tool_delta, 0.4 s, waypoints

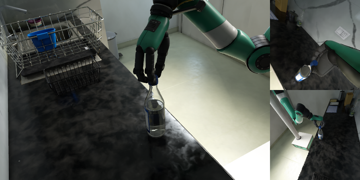R 18 362 568, -5 100 -7, -62 -9 -78, 21, tips 22 36 152, 34 77 154, 9 79 154. Camera 602, -6 58 81, 99 10 0

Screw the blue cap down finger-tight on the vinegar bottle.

R501500499500500501485t503524492i498488497m499486495
